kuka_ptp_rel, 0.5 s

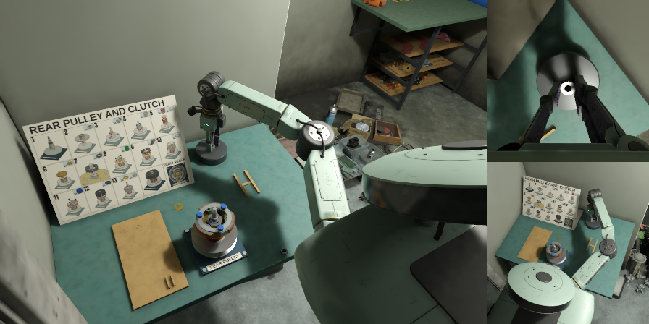R joints 32 102 -89 67 -79 96 -8, 855 24 905, 0 0 -100, 69 -72 0, 24. Torso joints 612. Base. Camera 51 379 1699, 60 -37 -71, -46 -88 7

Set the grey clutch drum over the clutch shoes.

PTP_REL {A1 -0.26, A2 6.47, A3 4.04, A4 -1.33, A5 4.34, A6 6.37, A7 0.78}
GRIP(12.0)
